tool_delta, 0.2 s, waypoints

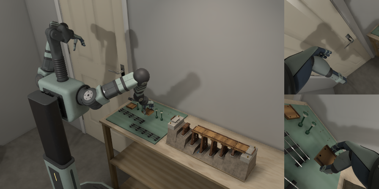R -25 1134 1631, 0 100 0, 64 0 77, 53, tips 13 5 105, 20 71 105, 5 71 105, -8 35 47. L -513 783 1996, 0 100 0, -59 0 -80, 81, tips 13 10 103, 18 -89 104, 3 -89 105, -11 -90 102. Base. Camera 2092, -3 52 85, 100 6 0

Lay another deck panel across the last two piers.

R452519478500500500485t500516499i499493500m500492499r500501499 L501500500
